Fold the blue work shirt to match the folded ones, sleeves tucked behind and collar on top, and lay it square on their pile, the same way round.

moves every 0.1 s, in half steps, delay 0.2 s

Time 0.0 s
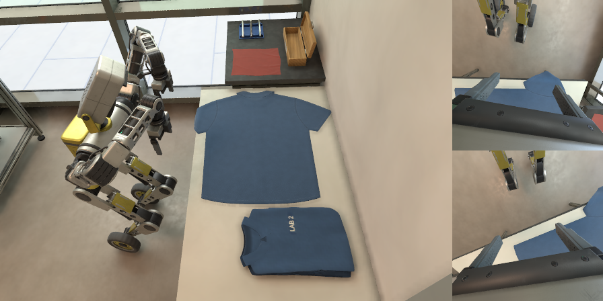C552 R420739453500600500523500597110e386697391 L416735515500600500523500597110e387694579

hold
R502494491500500497500 L504494501500500497500
R503484479498502493500 L510486503498502493500
R504474464496504489500 L515476507496502489500
R506466456495506485500 L521470510495502485500
R506460447493508484500 L525466511494504482500
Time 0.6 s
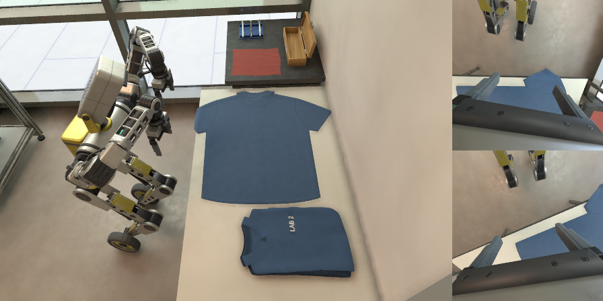C552 R421737450503600499524500597110e385696390 L418733515503600499524500597110e386694579

R505456441493508481500 L529464512496504480500
R506454437493506481500e457490471 L531460513496504480500
R509452434493506481500e457490471 L531456513494504479500
R509450431493508478500 L532454514494502476500
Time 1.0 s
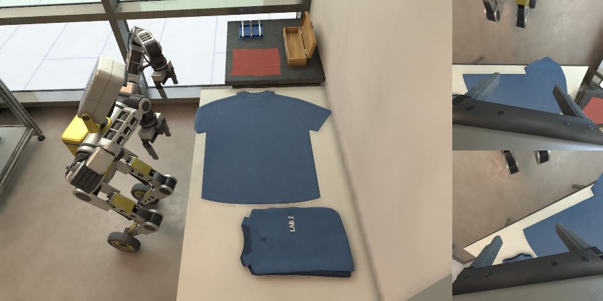C552 R422729440515599495529501596110e378695384 L423727517515599495526501596110e384695581

R509448431491510477500 L532454514494502476500
R509450434491508479500 L531456513494504479500
R509452437493508481500 L531458513494504479500
R506454440493508481500 L528462511496504480500
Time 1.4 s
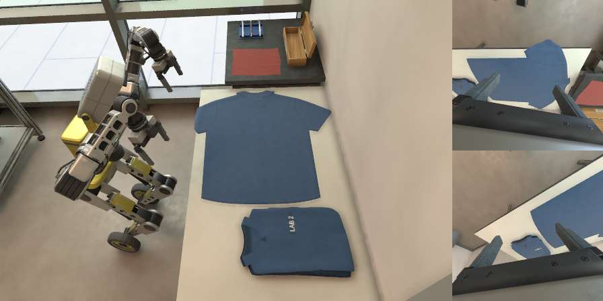C552 R424717423532594487536501593110e368693377 L431715521533594489529501596110e382696583

R504458446493506484500 L523464509494504482500
R505466454495504485500 L522468508495502485500
R505472463495504488500e478500492 L519474508498502487500
R504482474496504492500 L512484505499500492500
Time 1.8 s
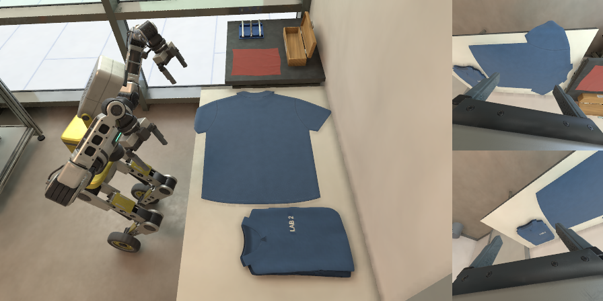C552 R425707410543588481540500592110e362694373 L437707523545588484532501595110e382697585

L503494503498500496500
hold
R500500500
hold
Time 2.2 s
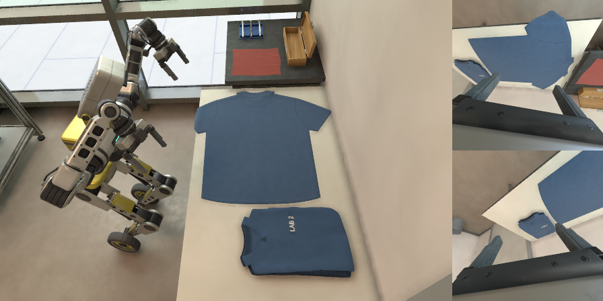C552 R426704406547585478542500591110e359694371 L439704524550585483533500594110e381698585

B505500504
B517500514
B532501527
R506502502 B545502537
B552502543
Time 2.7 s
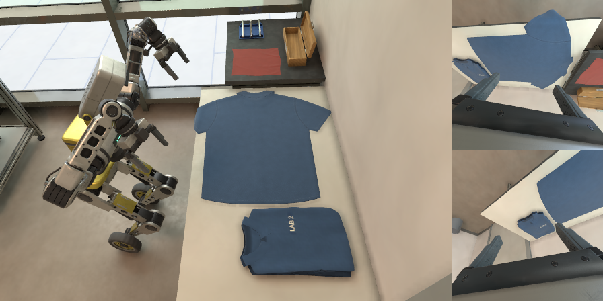C552 R429704407548585479540500592110e364694371 L440704525550585484531500595110e382698585

B552502543
B546501538
B535501529
B520501517
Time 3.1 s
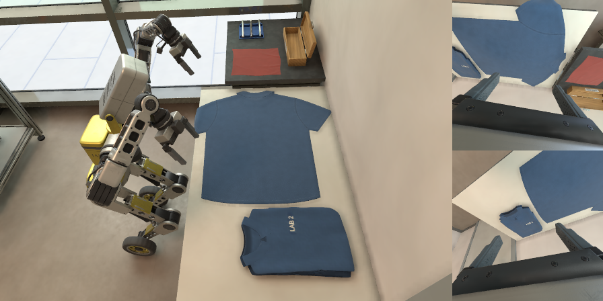C552 R459704415550585485529500596110e398694372 L455704534551585490519500598110e390698586

R496500499 L497498500
hold
hold
hold
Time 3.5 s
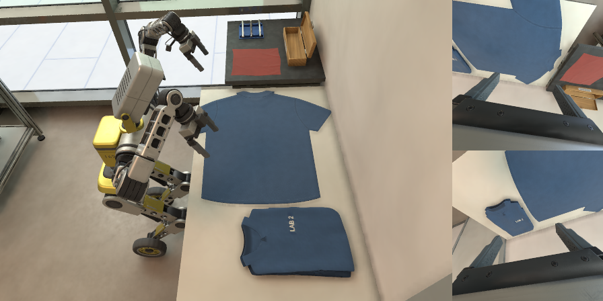C552 R473704420550585488523500597110e415694373 L462704539552585493513500599110e394698587

hold
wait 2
L500500503
L498502506497496500500
L498502512494488500500
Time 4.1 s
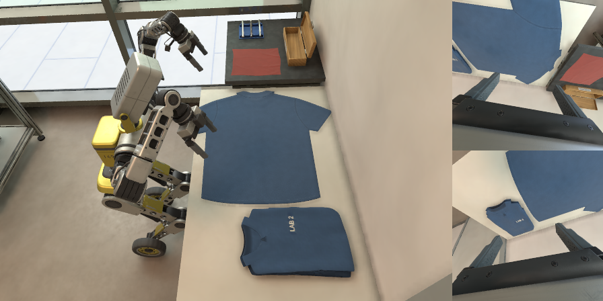C552 R472704420551585488523500597110e414694373 L462704538552585493513500599110e393698587

L497504519493484502500
L495506525490480502500e484508507
L491508532486474501500e477510509
L490510536483468501500e475514511
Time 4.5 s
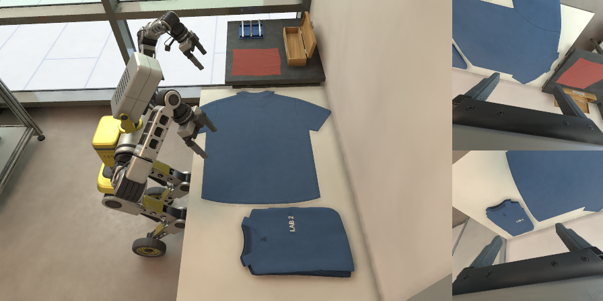C552 R472704420551585488523500597110e414694373 L461705542552585494504505600110e392699588

L491514542480462504500e476518513
L488518545478460505500e476520513
L485522548475456505500e473526516
L485526548474452506500e474528518
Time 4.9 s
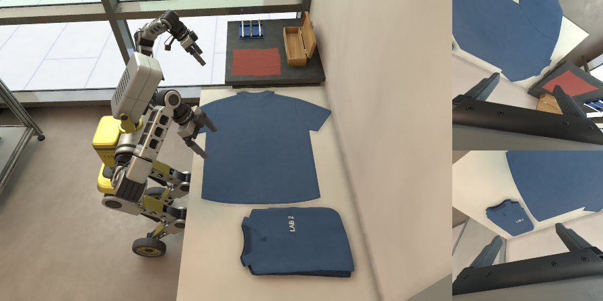C552 R472704420551585488523500597110e414694373 L459707549552585495482516597110e387702590

L484532547469450508500e476534519
L482536545467448508500e476538519
L485540542465448510500e477540517
L486544538464446511500e483542517
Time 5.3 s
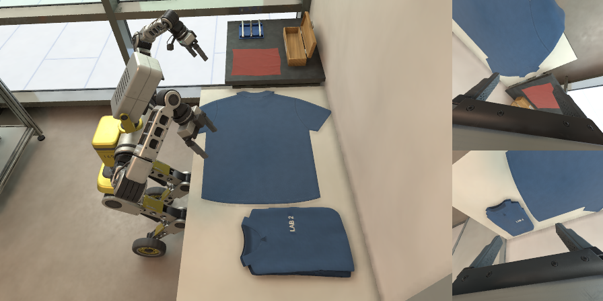C552 R472704420551585488523500597110e414694373 L456714561549587494445536575110e382709594

L487550531463446513500e487546518
L488552524461446514500e491548516
L491554516462446517500
L496556507463448521500
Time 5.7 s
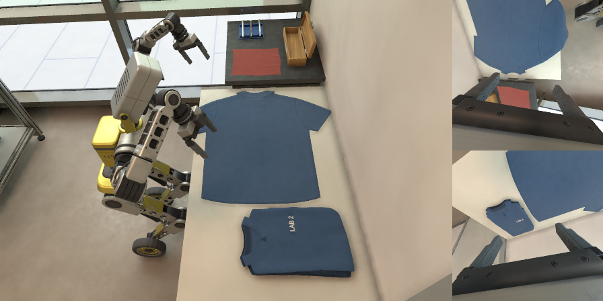C552 R472704420551585488523500597110e414694373 L453724568545589488418546534110e378719599

L498558499465450523500e511542512
L498556490466452524500e518548513
L501554483468452525500e525546511
L504550474472454526500e529540509
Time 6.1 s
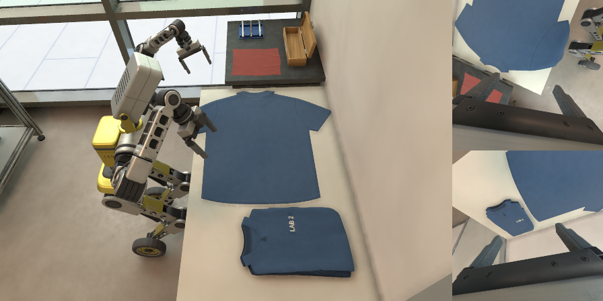C552 R472704420551585488523500597110e414694373 L452736569537591479407535487110e378729602

L503546469477458527500e536534507
L506542465481460528500e540528505
L505540463487460528500e539520504
L503536463489460528500e538514501
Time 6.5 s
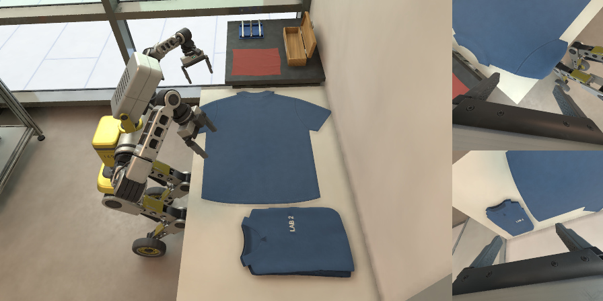C552 R472704420551585488523500597110e414694373 L453747563527592471413510452110e384738604

L501530462494462526500e541510498
L500526463498464524500e542506497
L499522465501466524500e542504494
Re498498499 L497520469505466522500e536492494
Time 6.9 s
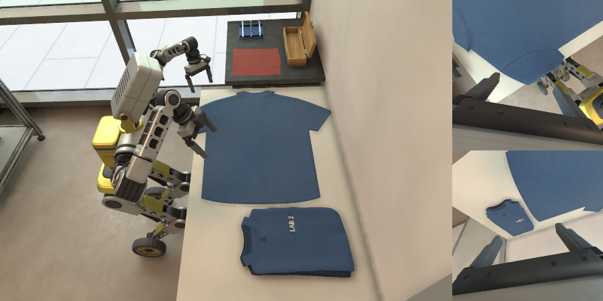C552 R472704420551585488523500597110e414694373 L453755555516595472431490428110e393742604

L496518473507466519500e529486493
L495516475511462518500e531482492
Re499500502 L496514480511466515500e528480492
L495512485511470512500e521478491
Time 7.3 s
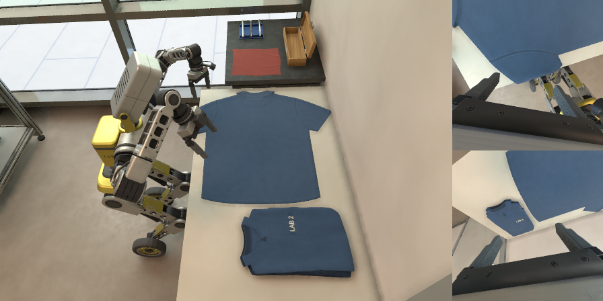C552 R472704420551585488523500597110e414694373 L453758549508597477450484415110e401741603

L493508489512472510500e519480493
L495508493512474508500e518480491
L497508495513478506500e515482495
L495504496512480505500e511484496
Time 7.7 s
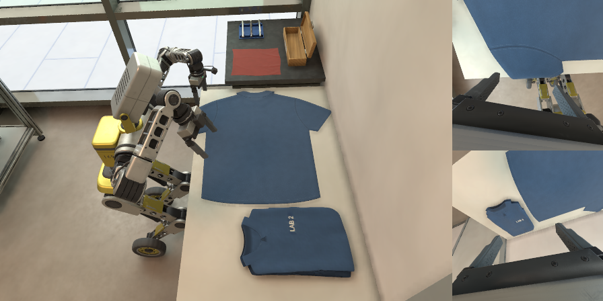C552 R472704420551585488523500597110e414694373 L451761545502599489476490403110e406737601

L496504499509482502500
L497504500507486501500
L497502500506488502500
L498502499504492501500e503490497
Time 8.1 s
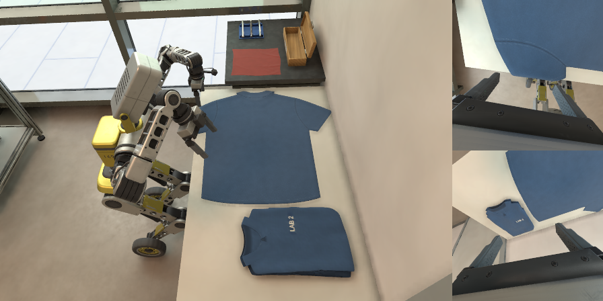C552 R472704420551585488523500597110e414694373 L451762545501600496490497401110e409733600

L498500499502496501500
hold
hold
hold
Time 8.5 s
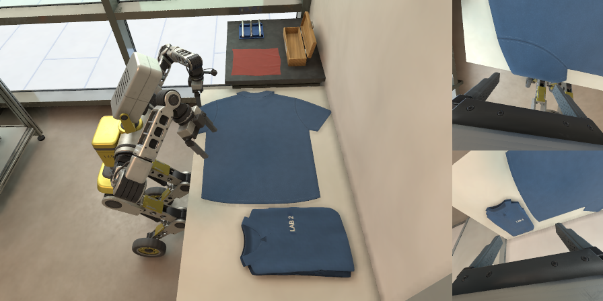C552 R472704420551585488523500597110e414694373 L450763545500600500497500400110e409732599

hold
R500502500502502501500
R502506501504506501500
R502510501507510501500
R502514501508516499500
R502516501513520500500
R502520501514524502500
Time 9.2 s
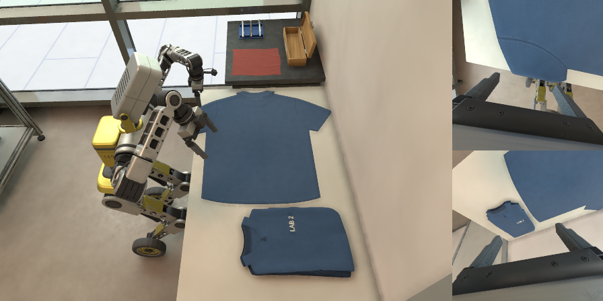C552 R473705420550586488526498596110e414694373 L450763545500600500496500400110e410732599

R502524501517528501500e512512495
R502528504519532503500
R502530504521536503500
R502534504521540503500
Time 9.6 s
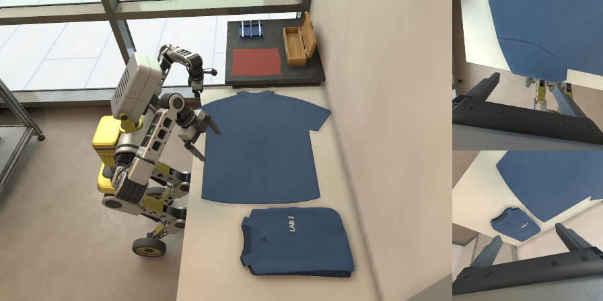C552 R473710421547587489545487589110e415696372 L450762545500600500496500400110e409732599

R499536504523542504500
R499538504525546505500e512516492
R499540504525550505500e514518493
R496542505525552505500e511516493
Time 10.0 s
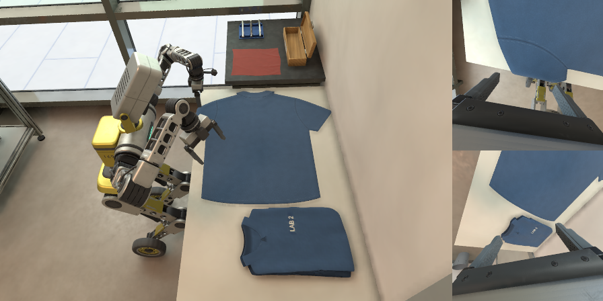C552 R473717422542590490569476568110e417698371 L450763545500600500496500400110e409732599

R495544506525556505500e509516492
R493546505525558505500e509516492 L500500500
R492546506523558507500e509518492
R490546505523560507500e509518492
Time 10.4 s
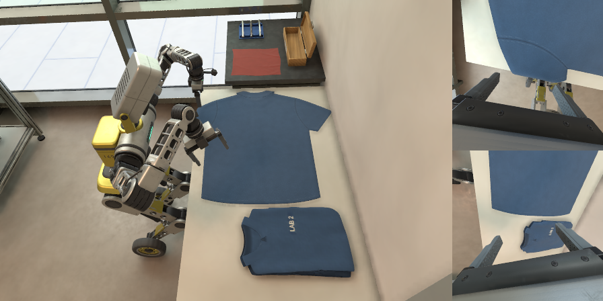C552 R472726423535593492590469530110e419702369 L450762545500600500496500400110e409732599

R488544505520562507500e508516491
R488544505519562508500e508516494
R486544507519562508500e508518494
R485544505518562510500e506518492
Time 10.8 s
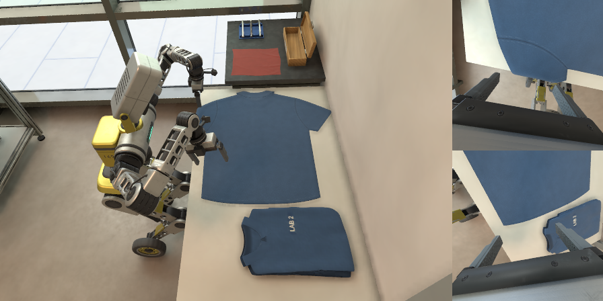C552 R470736424527596494594473482110e421705368 L450763545500600500496500400110e409732599

R483540504516560509500e506516492
R483540504513558509500e506516492
R483538504511558509500e505516494
R482536503509556508500e504516495
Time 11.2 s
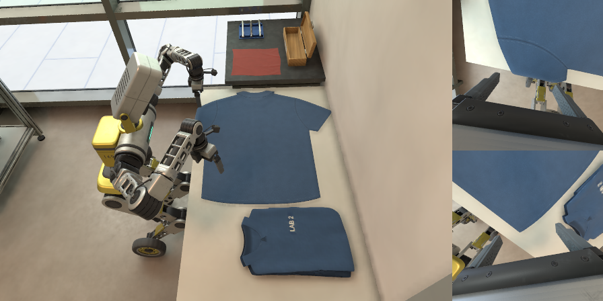C552 R467746425518598496577484438110e423709366 L450763545500600500496500400110e409732599

R482532503508552509500e505514494
R483530504508548509500e504512495
R483528504506544508500e504512495
R485524503505540507500e504514495
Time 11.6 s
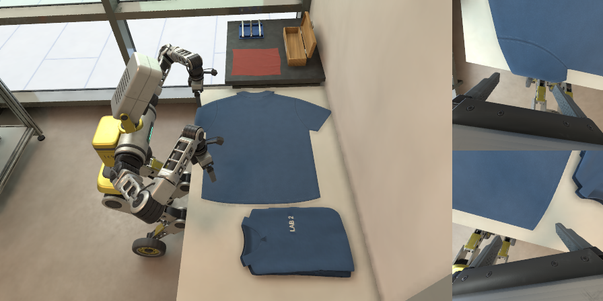C552 R463754426510599498545494411110e424713365 L450762545500600500496500400110e409732599

R486520504503534505500
R487518502502530507500
R489514501500526506500
R492512501502522504500
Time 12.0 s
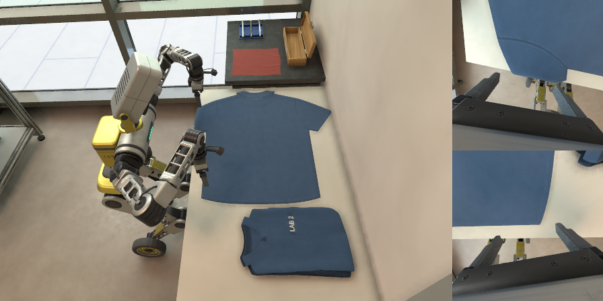C552 R460760427504600499516499401110e425715364 L450763545500600500496500400110e409732599

R493510502502516504500
R494506500500510503500
hold
R500500500
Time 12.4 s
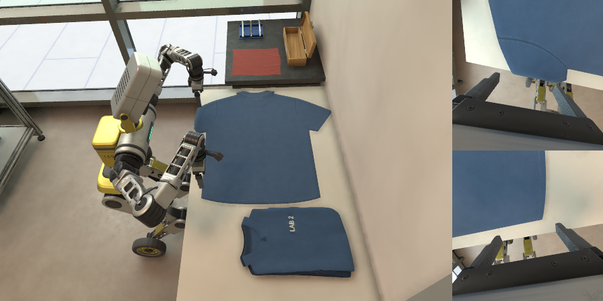C552 R458762427500600500498500400110e425716363 L450763545500600500496500400110e409732599

hold
hold
R500508500500500500495 L499508502500500500495
R498518499500500500483 L499518502500500500483
R500530497 L500530503
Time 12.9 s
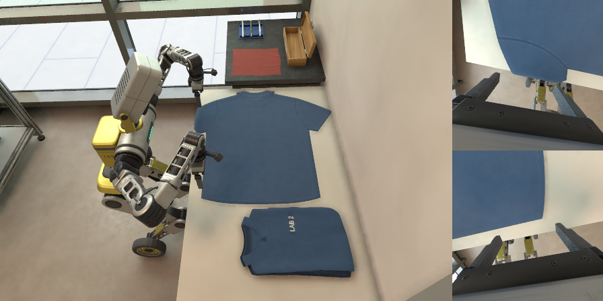C552 R457763427500600500497500400109e425716363 L450763545500600500496500400110e409732599

R500540497500500500485 L499540504501500498485
R500548497 L498548506
R497552497501500498485 L498552506500500500485
R498552496 L498554506
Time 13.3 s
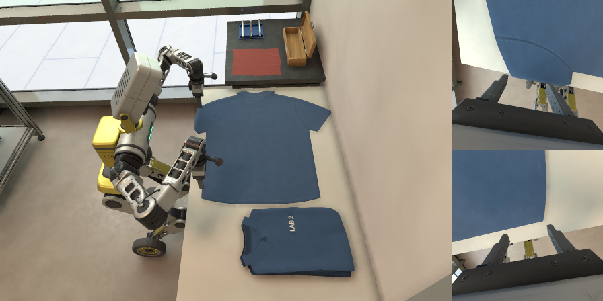C552 R457770427500600500497500400078e425718362 L450770546500600500496500400078e408734600

R498552496500500500488 L496552505500500500488
R500550497 L496548505
R500542497500500500495 L498542506500500500495
R498532499 L499532504
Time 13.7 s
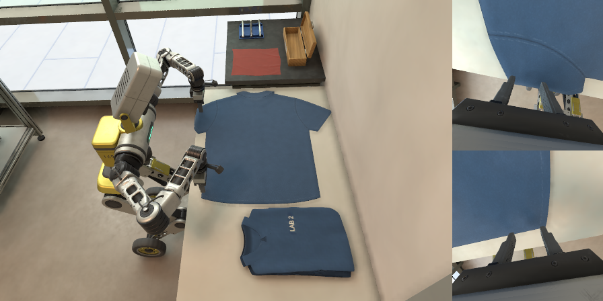C552 R457782426500600500497500400051e426723361 L449782547500600500496500400051e405739602

R498522499 L499522502
R498512499 L500512500
hold
R500500500
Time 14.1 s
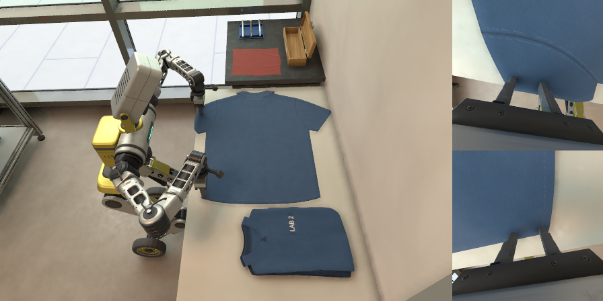C552 R457788425500600500497500400046e426727360 L449788547500600500496500400046e403741602

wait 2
R500502500 L500502500
L500506500
R500504500 L499508502
L500506500
R500502500 L500506500
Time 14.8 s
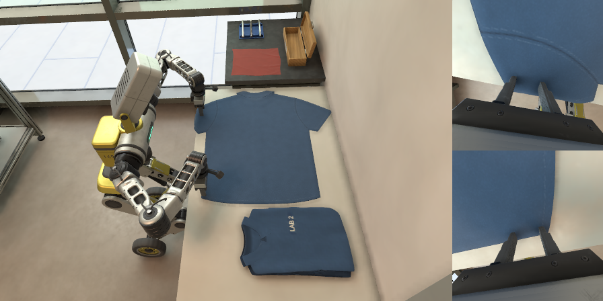C552 R457789425500600500497500400046e426727360 L449789547500600500496500400046e403741602

R500502500 L500508500
R500504500 L500510500
L500508500
R502502501
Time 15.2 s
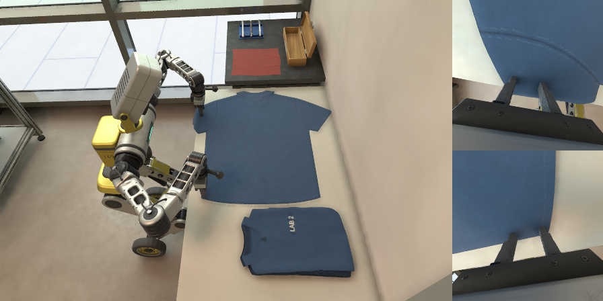C552 R457789425500600500497500400046e427727360 L449790547500600500496500400046e402741602

hold
R500504500 L500506500
R500504500500500500493 L500506500500500500493
R500504503 L500506497
R502504504500500500494 L500506497502500501494
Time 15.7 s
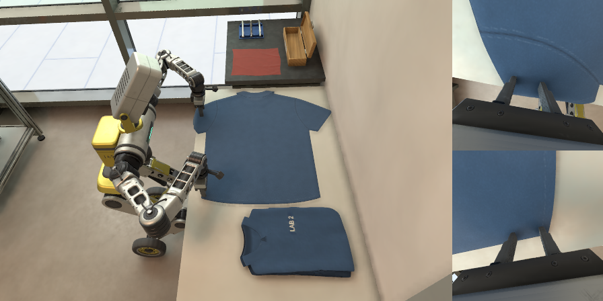C552 R457790425500600500497500400045e427727360 L449790547500600500496500400045e402741602

R500504506 L498508496
R500504506500500500494 L498508496500500500494
R500504506 L500506494
R500504506502500501494 L500506494499500502494
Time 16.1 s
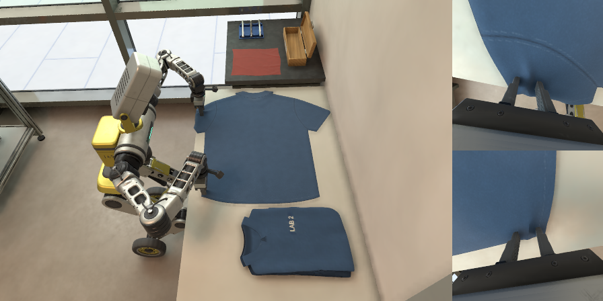C552 R457790426501600500496500400033e427727361 L449790547500600501497501400033e403741602

R500506506 L500508494
R500506506499500502494 L500508494502500501494
R500506506 L500508494
R500506506500500500494 L500506494500500500494
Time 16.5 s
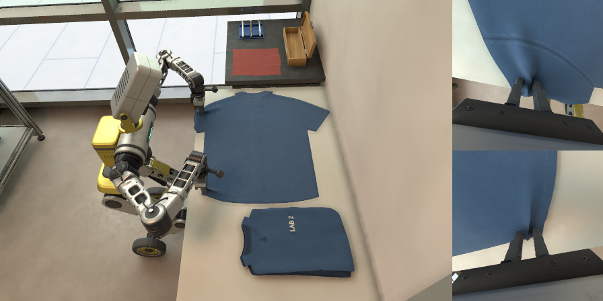C552 R457790427501600500496500400016e428727361 L449790546501600500497500400016e404741602

R500506506 L500506494
R500506506502500501497 L500508494499500502497
R500506506 L500508494
R500506506500498500495 L500508494502500501495
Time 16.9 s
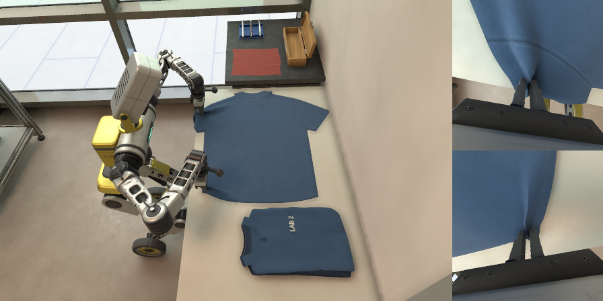C552 R457790428501600500496500400011e429727362 L449790545501600501497501400010e405741602

R499506507 L500506494
L500508494
R499506504500500503500
hold
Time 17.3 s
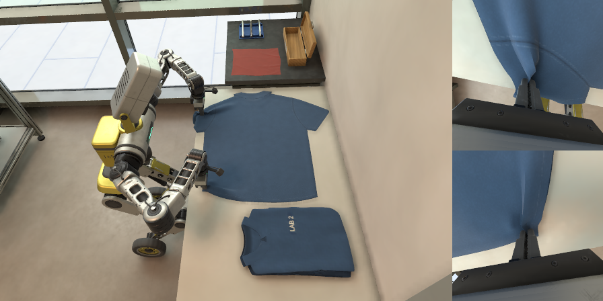C552 R457790429501600500497500400003e430727363 L449790544501600501497501400003e406740601

L498506499
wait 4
R502498501 L503498500499500502500
R503492500500500503500 L507486498
R506484500500500503500 L511478499499500502500
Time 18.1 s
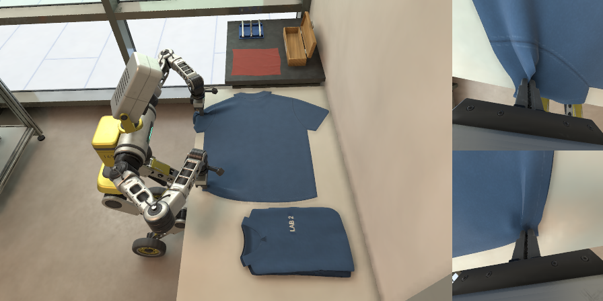C552 R457790430500600500496500400003e430727363 L449790543501600501497501400003e407740601

R508480499500500503500 L511472499500500503500
R510480501499500504500 L514470499500500503500
R510480501500500506500 L517470499500502503500
R510478501500500506500 L518468500500502503500
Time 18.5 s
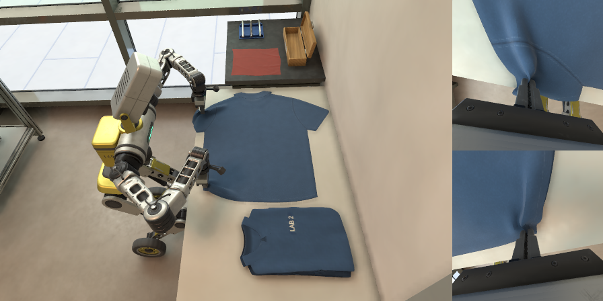C552 R458787430499600500496500400003e430726364 L450786543499600500497500400003e409739601

R514476499 L521466500500500503500
R517476499499500504500 L524466499
R517476499500500506500 L527466499500500503500
R518478500500500506500 L531466500500500503500
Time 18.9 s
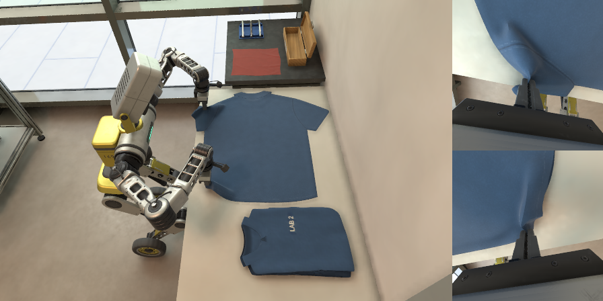C552 R461782430495600500496500400003e431724365 L455778543497600501496500400003e413736599

R521478500500500506500 L534466497500500503500
R524478499500500506500 L537468497500500503500
R524480499500498506500 L540470500500500503500
R527482499499500504500 L541474501500500503500e527480481
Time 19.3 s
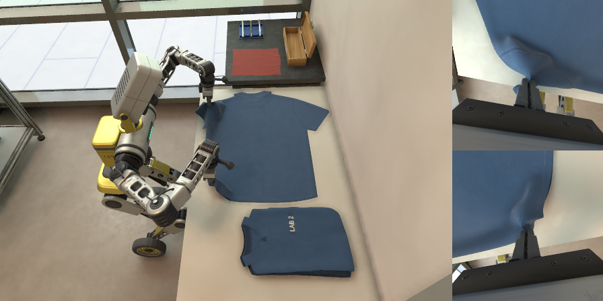C552 R465776429490600501496500400003e433723367 L462770543495600500497500400003e419732596

R528484498498500506500 L543476499500500503500e529480478
R530486499499500507500 L545480499500500503500e531482476
R530488499500500506500 L547484498500500503500
R530492499500500506500 L549488497500500503500
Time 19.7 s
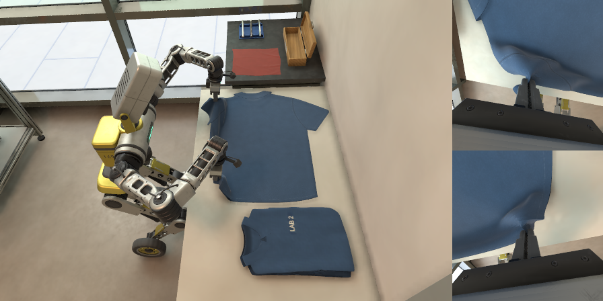C552 R471772429486599500497500400003e436721371 L471764543492600500497500400003e425728591

R531496500500500506500 L549492497500500503500
R533498499500500506500 L548498499500500503500
R531500497500500506500 L548502499500500503500e529486469
R531504497499500507500 L548506499500500503500e524480468
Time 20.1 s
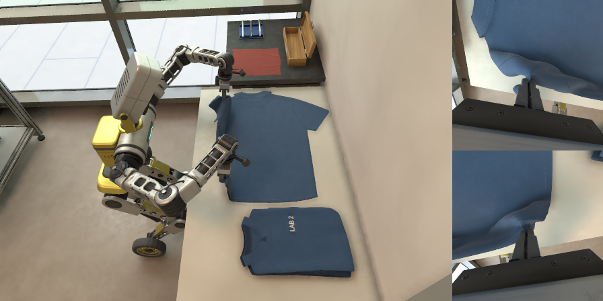C552 R477770429481598501497500400003e440721375 L480761542489599500497500400003e433725585

R530508499499500507500 L548510499500500503500e527488468
R531510500500500506500 L547516498e530498468
R530512499499500504500 L544520498500500503500
R527516499499500504500 L541522498
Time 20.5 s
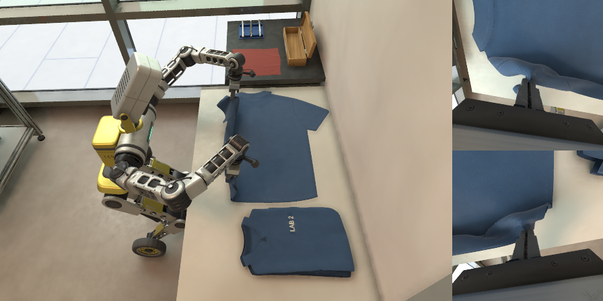C552 R484771429475597501496500400003e444723381 L492762542486599500497500400003e439722578

R524518499500500506500 L538524498500502503500
R523518498500500506500 L535528499500502503500
R523520498500500506500 L535530499500500503500
R520520501499500504500 L533532499
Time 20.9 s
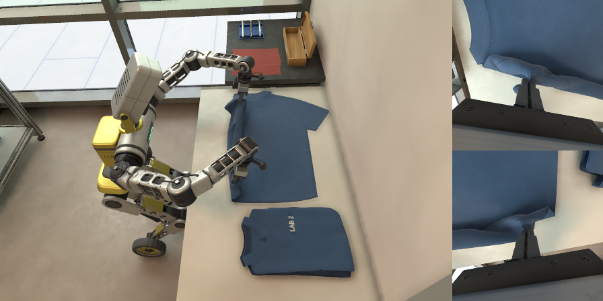C552 R490774429471596501496500400003e448725386 L501767541483599500496500400003e446724571

R518522500499500504500 L528532498500500503500
R516522500500500506500 L524532499
R514522499 L523532498
R511520499499500504500 L520530498500500503500
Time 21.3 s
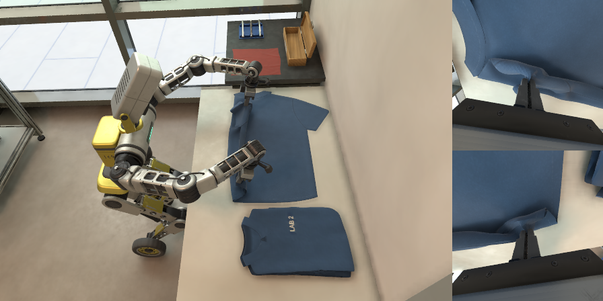C552 R495778428467594501496500400003e451728391 L508774541481598500496499400003e451727564

R511520499 L517528499
R508520499500500503500 L516530500
R507518501502500504500 L513528500502500501500
R507516501 L510524501
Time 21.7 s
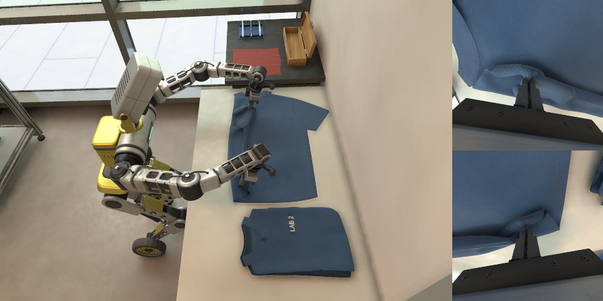C552 R498783428464593501496500400003e453732395 L513781541479598500496499400003e455731559

R506514500500498503500 L508520499499500502500
R503508500 L503512500
R501504498499500502500 L500504500500500500500
L500500500
